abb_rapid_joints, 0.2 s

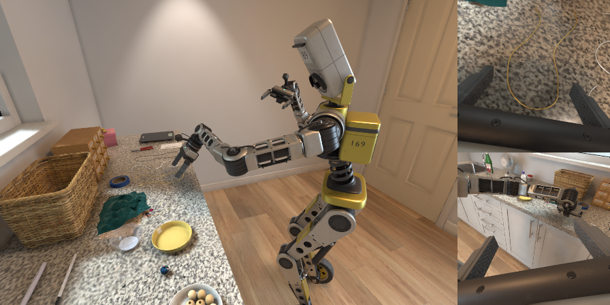R joints 38 46 2 135 -68 72 -27, 319 -108 290, 18 95 -24, 95 -10 30, 110. L joints 72 33 -69 74 -148 91 82, 631 308 41, 44 48 -76, 73 -68 0, 110. Torso joints 407. Camera 12 970 507, 43 -81 -41, -89 -46 -2
T_ROB_R: MoveAbsJ [37.5,45.9,2.0,134.7,-67.6,71.9,-27.4], vmax, fine, tool0;
T_ROB_R: g_MoveTo 110.0;
T_ROB_L: MoveAbsJ [71.9,32.8,-69.3,73.9,-148.2,90.9,82.2], vmax, fine, tool0;
T_ROB_L: g_MoveTo 110.0;
Set_torso [407.4];

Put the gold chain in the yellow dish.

T_ROB_L: MoveAbsJ [71.8,32.6,-69.3,73.5,-148.2,90.6,82.2], vmax, fine, tool0;
